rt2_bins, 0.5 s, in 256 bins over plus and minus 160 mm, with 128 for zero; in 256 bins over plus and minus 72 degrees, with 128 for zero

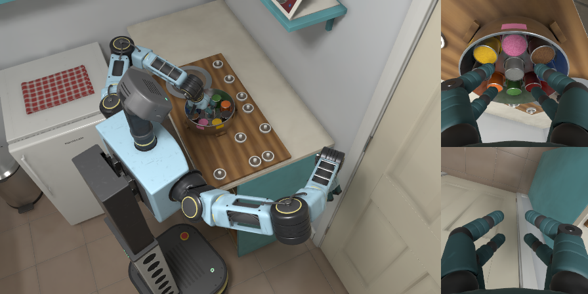R 482 -379 149, 10 0 -99, 0 100 0, 26, tips 19 -21 131, 19 21 131, -19 21 131, -19 -21 131. L 410 212 130, 29 16 -94, -48 87 0, 50, tips 19 33 131, 19 -33 131, -19 -32 131, -19 33 131. Base. Camera -180 -681 1337, 35 47 -81, 77 -64 -4

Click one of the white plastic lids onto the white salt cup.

0 127 126 127 128 128 128 195 128 128 128 128 128 128 128 128 128 128 128 128 128 126 128 128 128 128 141 128 128 128 128 128 128 128 128 128 128 128 128 134 146 126
